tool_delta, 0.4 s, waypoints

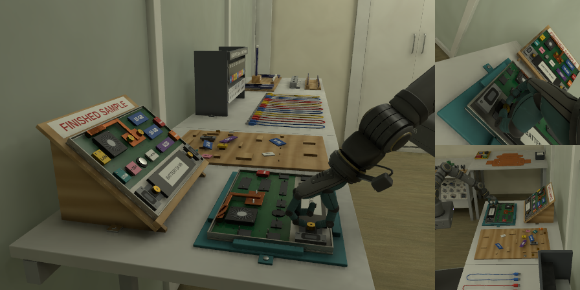R 165 339 582, 0 100 0, -97 0 23, 7, tips 15 25 90, 15 51 91, 6 38 59. Base. Camera 1124, 0 30 95, 100 1 0

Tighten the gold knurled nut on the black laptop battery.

R499500500500500500499t489501500i510499500m500500499 B500500500
